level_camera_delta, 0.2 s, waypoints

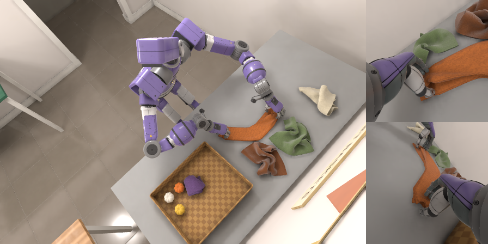R -19 1287 517, 0 100 0, 99 0 -12, 37, tips 15 21 124, 21 73 125, 4 73 125, -13 73 122. L 296 1287 616, 1 100 0, -77 0 63, 52, tips 14 -13 124, 21 -80 125, 4 -80 126, -13 -80 122. Base. Camera 1311, -17 89 42, 98 19 0

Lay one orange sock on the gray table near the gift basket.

R500489499500500500499t500500500i500500500m500500500r500500500 L502484505500500500501t500500500i500500500m500501500r500500500
